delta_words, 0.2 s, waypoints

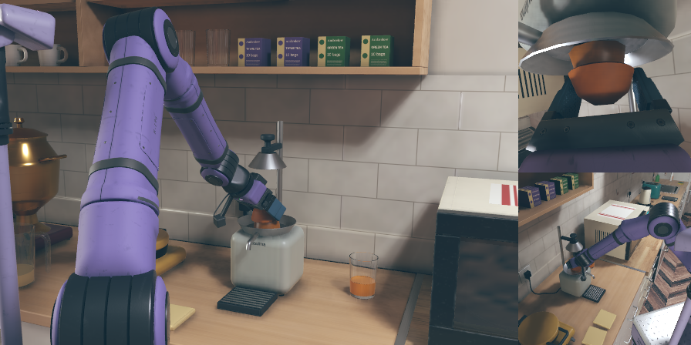R 24 333 1314, 61 65 45, -60 1 80, 76. Camera 539, 0 18 98, 100 -1 0

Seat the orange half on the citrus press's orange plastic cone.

R right 1 tipaway 0 close 2
